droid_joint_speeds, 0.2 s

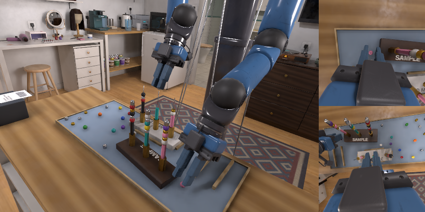R joints -40 -3 113 -17 -84 34, 451 1 196, 50 3 -86, 7 -100 0, 11. L joints 1 6 75 8 -52 -15, 578 200 47, 49 -10 -87, -19 -98 0, 23. Torso joints 801. Base. Camera 892 354 404, -71 -55 -45, -64 77 7

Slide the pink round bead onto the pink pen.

[-0.01, 0.00, -0.02, 0.00, 0.02, 0.01, 0.90, -0.01, 0.01, -0.06, 0.00, 0.05, 0.00, 0.76, 0.000, 0.000, 0.000, 0.00]
